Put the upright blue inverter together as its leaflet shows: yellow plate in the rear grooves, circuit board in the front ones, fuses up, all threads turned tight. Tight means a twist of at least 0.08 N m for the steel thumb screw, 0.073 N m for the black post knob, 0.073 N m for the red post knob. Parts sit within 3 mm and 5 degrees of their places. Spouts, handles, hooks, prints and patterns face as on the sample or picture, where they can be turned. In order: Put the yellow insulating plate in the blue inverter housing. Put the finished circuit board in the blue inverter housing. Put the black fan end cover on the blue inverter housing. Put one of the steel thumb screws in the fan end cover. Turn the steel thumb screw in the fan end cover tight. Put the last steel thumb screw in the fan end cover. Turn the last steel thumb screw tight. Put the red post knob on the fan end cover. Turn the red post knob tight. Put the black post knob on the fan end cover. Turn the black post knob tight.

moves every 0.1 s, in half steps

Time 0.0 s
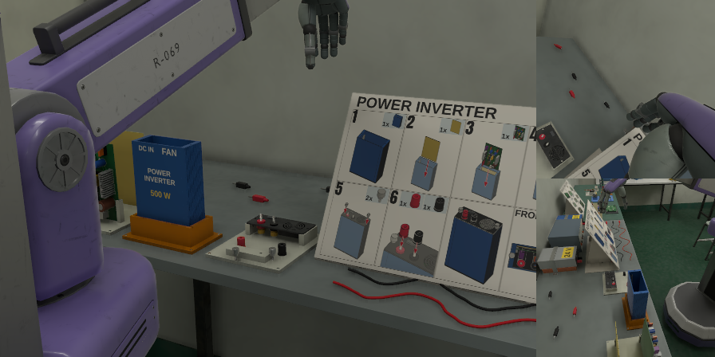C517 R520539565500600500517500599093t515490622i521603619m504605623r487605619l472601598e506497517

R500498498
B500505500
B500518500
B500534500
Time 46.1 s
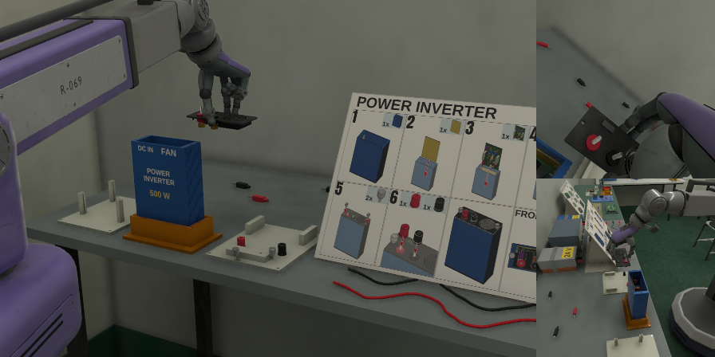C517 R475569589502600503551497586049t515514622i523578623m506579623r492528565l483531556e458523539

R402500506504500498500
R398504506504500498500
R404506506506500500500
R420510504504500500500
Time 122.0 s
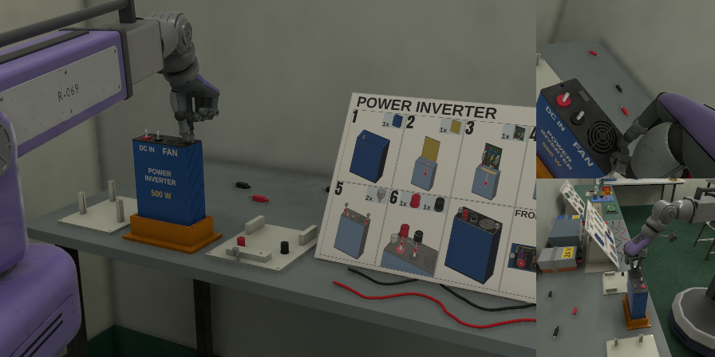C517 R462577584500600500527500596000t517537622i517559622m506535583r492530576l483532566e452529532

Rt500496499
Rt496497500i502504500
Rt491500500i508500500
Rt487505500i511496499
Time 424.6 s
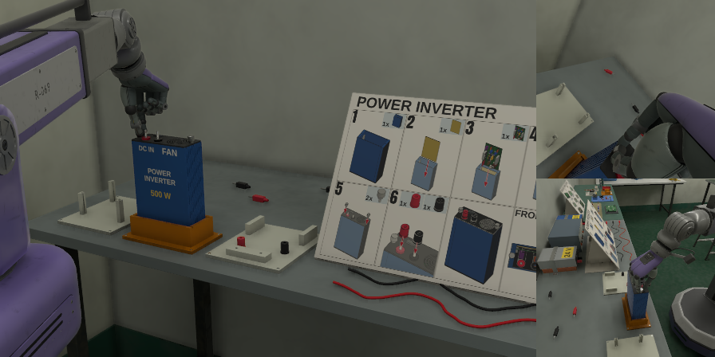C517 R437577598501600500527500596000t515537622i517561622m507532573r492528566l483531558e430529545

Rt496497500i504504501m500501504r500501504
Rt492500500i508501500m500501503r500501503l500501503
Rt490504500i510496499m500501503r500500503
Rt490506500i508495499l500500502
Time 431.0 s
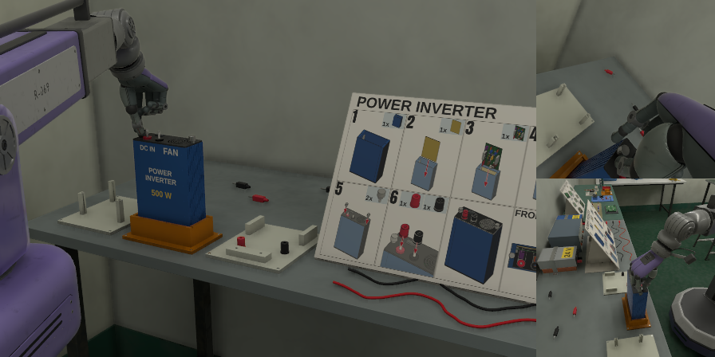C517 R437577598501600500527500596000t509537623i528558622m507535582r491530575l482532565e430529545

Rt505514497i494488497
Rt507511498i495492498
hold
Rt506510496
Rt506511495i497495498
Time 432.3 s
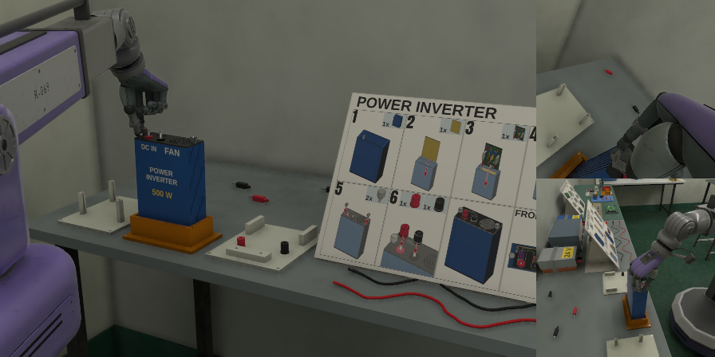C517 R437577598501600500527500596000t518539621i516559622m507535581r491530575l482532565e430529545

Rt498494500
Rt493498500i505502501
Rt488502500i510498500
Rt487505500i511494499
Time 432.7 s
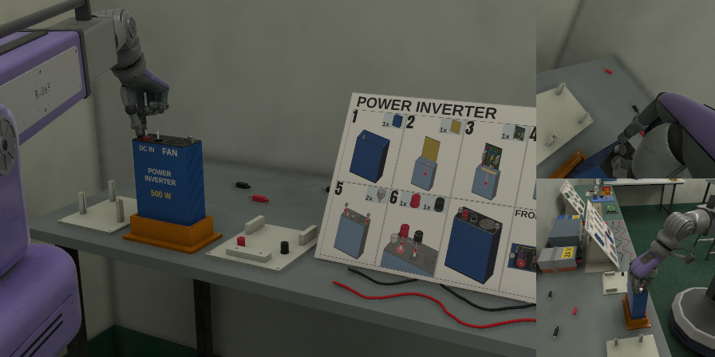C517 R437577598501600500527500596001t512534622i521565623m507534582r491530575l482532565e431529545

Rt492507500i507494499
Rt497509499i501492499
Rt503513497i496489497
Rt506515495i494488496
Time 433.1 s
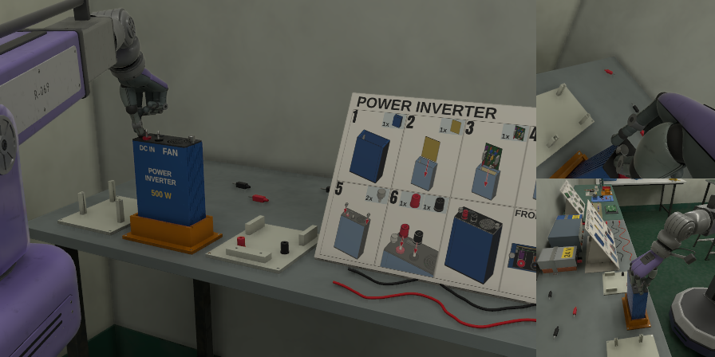C517 R437577598501600500527500596000t510538623i526554621m507536582r491530575l482532565e430529545

Rt506511497i496494498
Rt506510497
Rt506511496i497495498
Rt506511495
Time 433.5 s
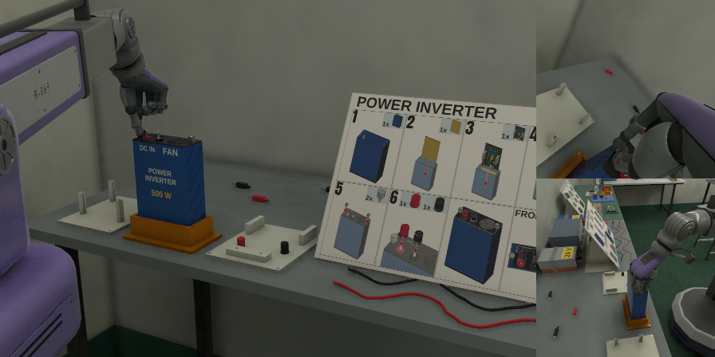C517 R437577598501600500527500596000t513539623i523554621m507536582r491530575l482532565e430529545

Rt506512494i497494498
Ri497494498
Rt503511495
Rt502509495
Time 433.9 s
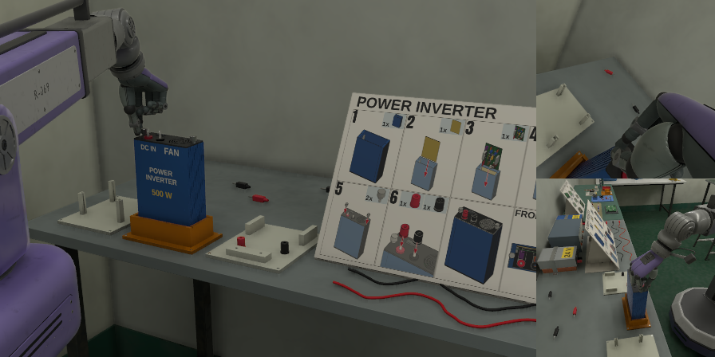C517 R436577598501600500527500596000t518542621i519553620m507535581r491530575l482532565e430529545

Ri499494498
Rt498494501i497509502
Rt499491501i497512502
Rt499492501i498512502
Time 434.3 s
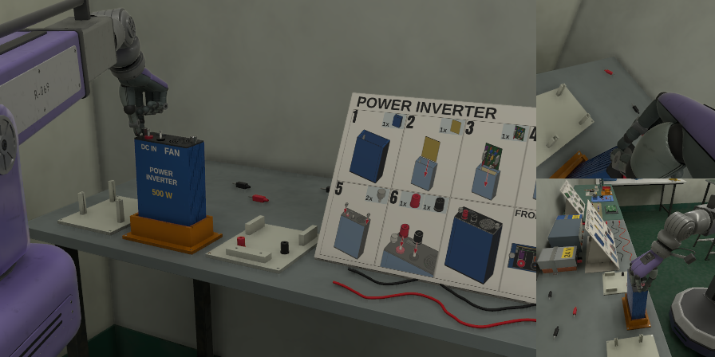C517 R437577598501600500527500596000t518538621i516560622m507534581r491530575l482532565e430529545

Rt495495500i502505501
Rt490500500i508500500
Rt487504500i511496499
Rt490506500i510494499
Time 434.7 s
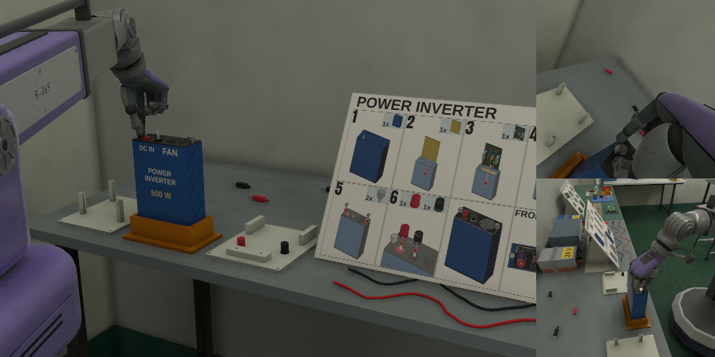C517 R437577598501600500527500596000t511535622i523564622m507534582r491530575l482532565e430529545

Rt494508499i503493499
Rt501511498i497490498
Rt505514497i494488497
Rt507511498i496492498
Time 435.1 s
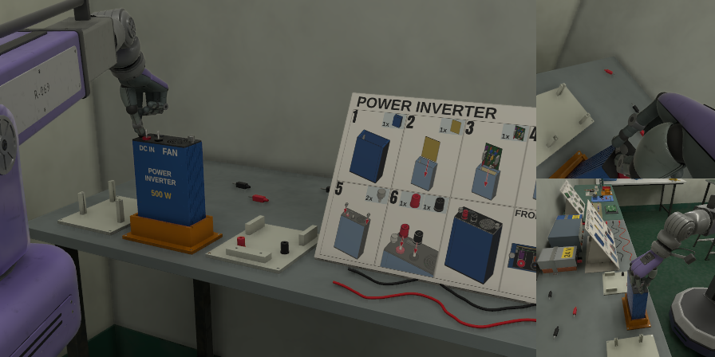C517 R437577598501600500527500596000t510539623i524554621m507536582r491530575l482532565e430529545

Rt506510497i497495498
Rt506511496
Rt506511495i497495498
Rt507512495i497494498
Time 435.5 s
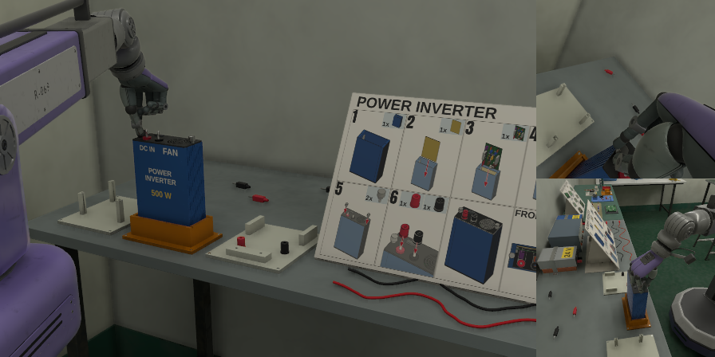C517 R437577598501600500527500596000t513539623i522554621m507536582r491530575l482532565e430529545

Rt507512494i497493497
Rt504511494i497493497
Rt502510495i498494498
hold
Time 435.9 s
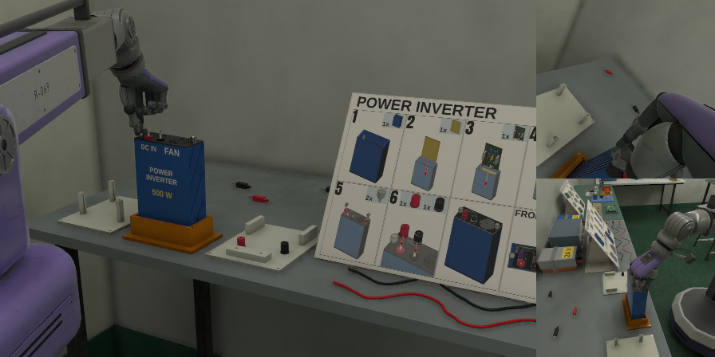C517 R437577598501600500527500596000t519542621i518553620m507535581r491530575l482532565e430529545

Rt498495501i498508502
Rt499492501i498511502
Rt499491501i498512502
Rt497494500i500506501
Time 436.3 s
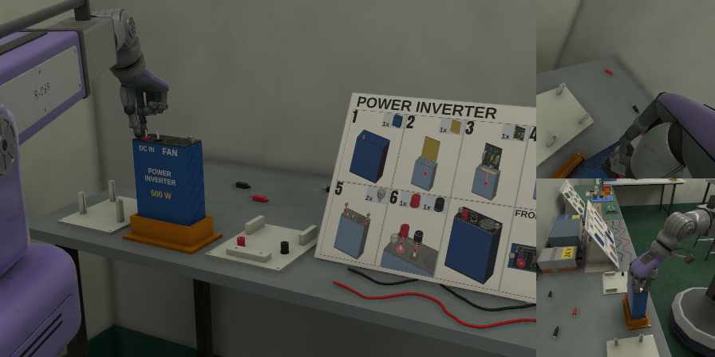C517 R437577598501600500527500596000t518535622i516564622m507534582r491530575l482532565e431529545

Rt492499500i506501501
Rt488503500i511497499
Rt488506500i511494499
Rt493507500i506493499
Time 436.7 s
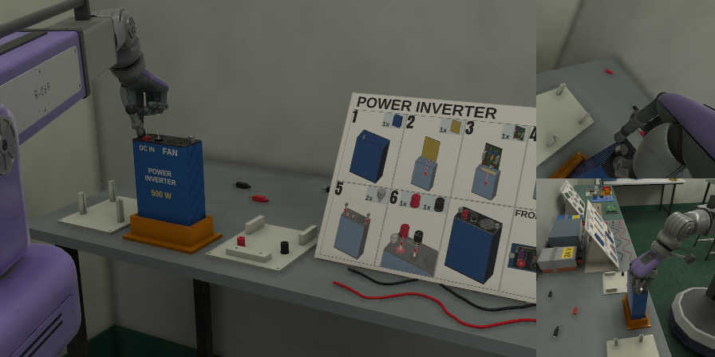C517 R437577598501600500527500596000t510536622i526562622m507534582r491530575l482532565e430529545

Rt498510499i499492499
Rt504513497i495488497
Rt506515495i494488496
Rt507511497i497495498
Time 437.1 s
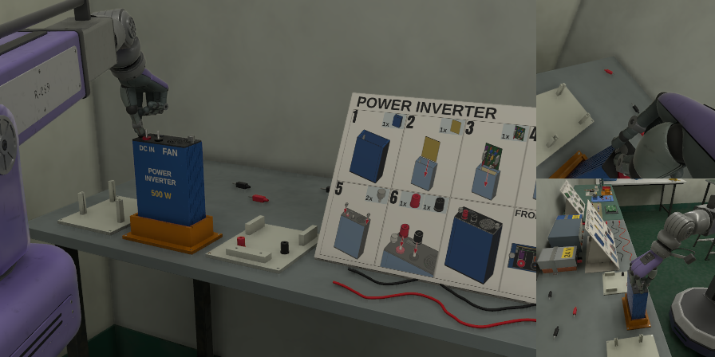C517 R437577598501600500527500596000t511539623i524553621m507536582r491530575l482532565e430529545

Rt506510496i497496498
Rt506511496i497495498
Rt506511495i497494498
Rt505511495i497494498
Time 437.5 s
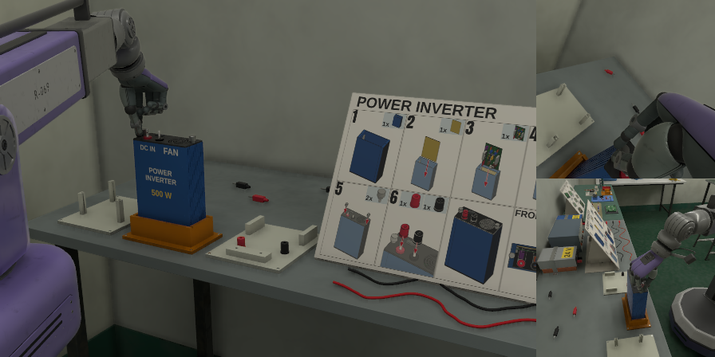C517 R437577598501600500527500596000t516540622i521554621m507535582r491530575l482532565e430529545

Rt504511495i497494498
Rt503510495i498494498
hold
hold
Rt499494501i498510502
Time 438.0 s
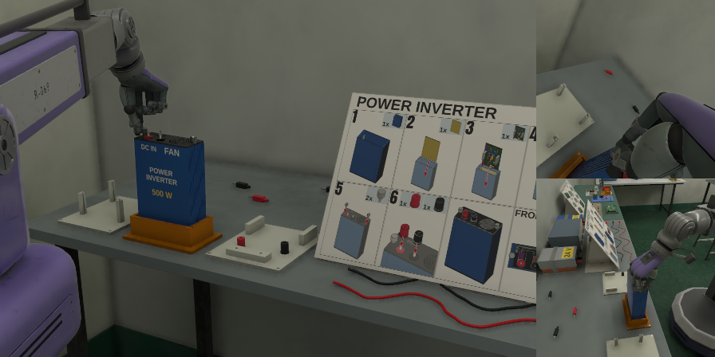C517 R437577598501600500527500596000t519542621i518553620m507535581r491530575l482532565e430529545

Rt499491500i497512502
Rt498492501i497511502
Rt494495500i503504501
Rt489501500i509499499
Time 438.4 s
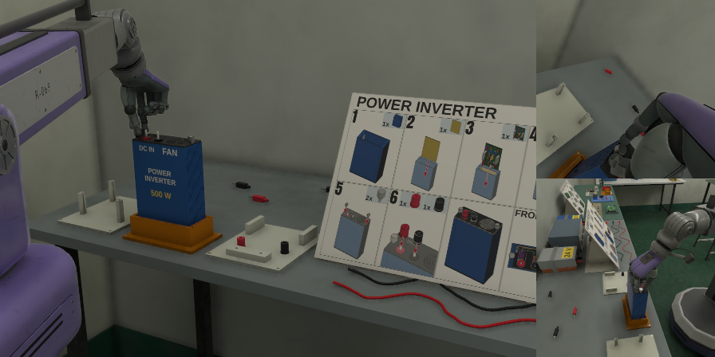C517 R437577598501600500527500596001t516534622i516565623m507534582r491530575l482532565e431529545

Rt487505500i511495499
Rt491507500i508494499
Rt496508499i502493499
Rt502512498i497490498
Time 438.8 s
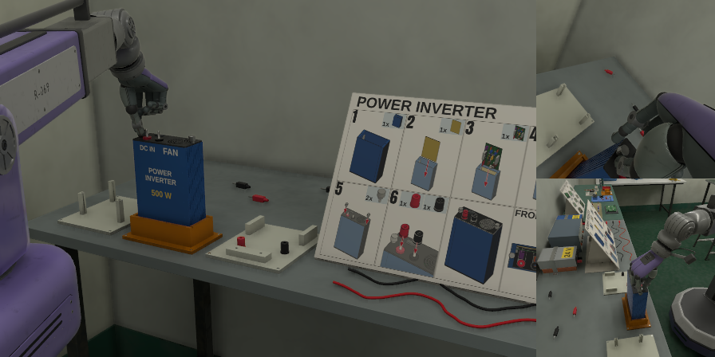C517 R437577598501600500527500596000t509537623i527558622m507535582r491530575l482532565e430529545

Rt505515496i494488496
Rt507510497i496493498
Rt506510497
Rt506510496i497495498
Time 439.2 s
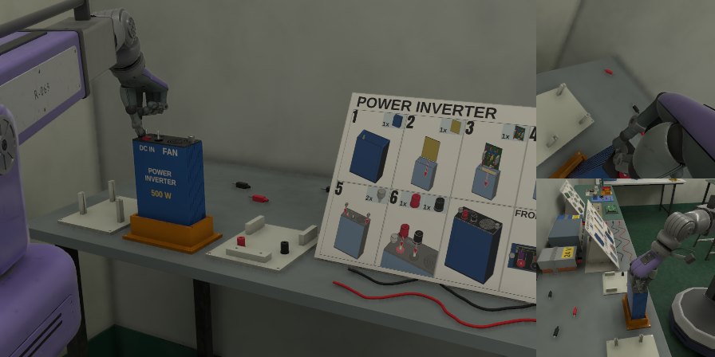C517 R437577598501600500527500596000t512539623i524554621m507536582r491530575l482532565e430529545

Rt506511495
Ri496494498
Rt505512494
Ri498494498
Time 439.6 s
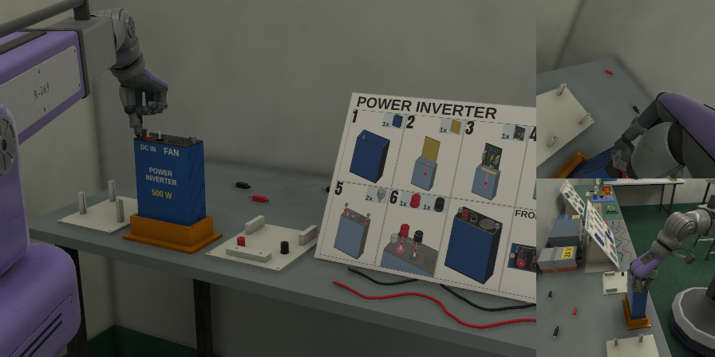C517 R437577598501600500527500596000t518542621i519553620m507535581r491530575l482532565e430529545

Rt503510495i499495498
hold
Rt499495501i497509502
Rt499492501i497512502
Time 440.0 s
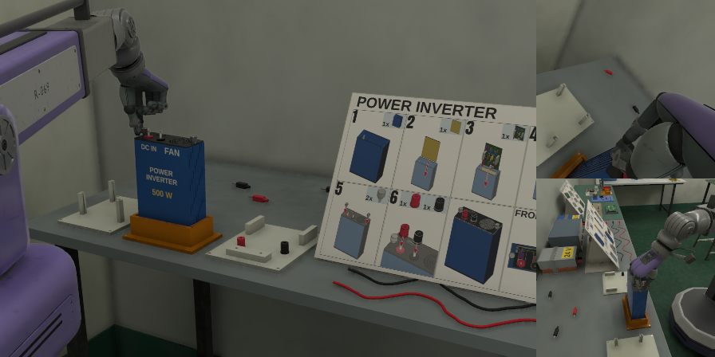C517 R437577598501600500527500596000t518541621i518554621m507535581r491530575l482532565e430529545

Rt499492501i498512502
Rt496495500i501506501
Rt491499500i506501500
Rt488504500i511496500
